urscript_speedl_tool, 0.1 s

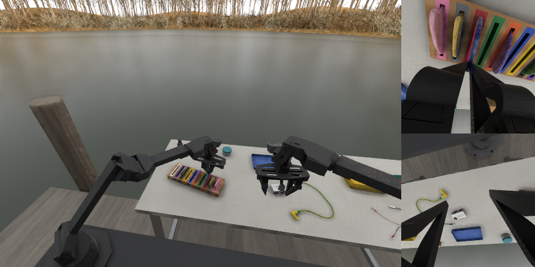R 258 486 376, 6 100 2, -99 5 9, 66. L 43 613 592, 7 99 15, -91 0 42, 5. Camera 1526, 0 55 84, 100 0 0

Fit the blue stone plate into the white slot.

speedl(in_tool([0.000, 0.000, 0.000, 0.00, 0.00, 0.00]), a=5) # right
rq_move(0) # right
speedl(in_tool([-0.016, 0.053, -0.138, 0.01, -0.03, 0.04]), a=5) # left
rq_move(253) # left
